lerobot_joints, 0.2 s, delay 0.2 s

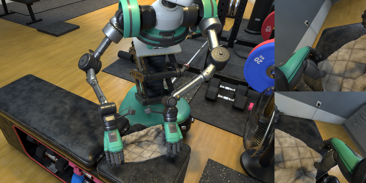R joints 31 45 -17 91 39 -50 16, 604 -344 494, -1 7 -100, 100 0 -1, 49, tips 15 15 125, 21 79 126, 4 79 125, -12 80 121, -28 82 109. L joints 87 -1 -100 64 30 -61 89, 603 -125 487, -3 -7 -100, -100 0 3, 50, tips 15 -15 124, 21 -79 125, 4 -80 125, -13 -80 121, -28 -82 109. Torso joints 57. Camera 1169 -402 1268, -78 19 -59, 23 97 1
{"right_j1.pos": 30.9, "right_j2.pos": 45.2, "right_j3.pos": -16.5, "right_j4.pos": 91.4, "right_j5.pos": 39.3, "right_j6.pos": -49.5, "right_j7.pos": 16.4, "right_grip.pos": 51, "right_thumb_x.pos": 15.0, "right_thumb_y.pos": 14.9, "right_thumb_z.pos": 124.7, "right_index_x.pos": 21.0, "right_index_y.pos": 79.3, "right_index_z.pos": 125.6, "right_middle_x.pos": 3.9, "right_middle_y.pos": 79.0, "right_middle_z.pos": 125.4, "right_ring_x.pos": -12.3, "right_ring_y.pos": 80.1, "right_ring_z.pos": 121.3, "right_little_x.pos": -27.9, "right_little_y.pos": 82.1, "right_little_z.pos": 108.9, "left_j1.pos": 86.6, "left_j2.pos": -1.1, "left_j3.pos": -99.6, "left_j4.pos": 64.5, "left_j5.pos": 30.1, "left_j6.pos": -60.7, "left_j7.pos": 89.1, "left_grip.pos": 52, "left_thumb_x.pos": 14.9, "left_thumb_y.pos": -14.7, "left_thumb_z.pos": 124.3, "left_index_x.pos": 20.6, "left_index_y.pos": -79.1, "left_index_z.pos": 125.2, "left_middle_x.pos": 3.8, "left_middle_y.pos": -79.5, "left_middle_z.pos": 125.1, "left_ring_x.pos": -12.5, "left_ring_y.pos": -79.6, "left_ring_z.pos": 121.4, "left_little_x.pos": -28.0, "left_little_y.pos": -81.7, "left_little_z.pos": 109.0, "t1.pos": 57.3}

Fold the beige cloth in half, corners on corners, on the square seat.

{"right_j1.pos": 31.9, "right_j2.pos": 43.4, "right_j3.pos": -17.8, "right_j4.pos": 87.3, "right_j5.pos": 39.2, "right_j6.pos": -47.0, "right_j7.pos": 14.5, "right_grip.pos": 52, "right_thumb_x.pos": 15.1, "right_thumb_y.pos": 14.7, "right_thumb_z.pos": 124.7, "right_index_x.pos": 21.0, "right_index_y.pos": 78.9, "right_index_z.pos": 125.6, "right_middle_x.pos": 4.0, "right_middle_y.pos": 79.1, "right_middle_z.pos": 125.3, "right_ring_x.pos": -12.2, "right_ring_y.pos": 79.5, "right_ring_z.pos": 121.3, "right_little_x.pos": -27.8, "right_little_y.pos": 81.5, "right_little_z.pos": 108.9, "left_j1.pos": 84.5, "left_j2.pos": -3.2, "left_j3.pos": -99.9, "left_j4.pos": 59.1, "left_j5.pos": 29.0, "left_j6.pos": -57.7, "left_j7.pos": 88.4, "left_grip.pos": 52, "left_thumb_x.pos": 15.0, "left_thumb_y.pos": -14.4, "left_thumb_z.pos": 124.3, "left_index_x.pos": 20.6, "left_index_y.pos": -79.3, "left_index_z.pos": 125.2, "left_middle_x.pos": 3.8, "left_middle_y.pos": -79.6, "left_middle_z.pos": 125.1, "left_ring_x.pos": -12.5, "left_ring_y.pos": -79.8, "left_ring_z.pos": 121.4, "left_little_x.pos": -27.9, "left_little_y.pos": -81.9, "left_little_z.pos": 109.0, "t1.pos": 57.1}
